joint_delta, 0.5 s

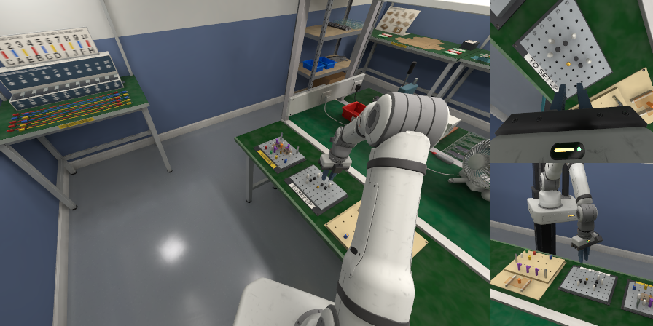R joints 0 45 92 0 43 -19, 648 5 878, 0 0 -100, 32 -95 -1, 21. Torso joints 518. Base. Camera 0 175 1551, 66 22 -72, 31 -95 0

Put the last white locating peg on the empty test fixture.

R597414668497421405500 B500500500
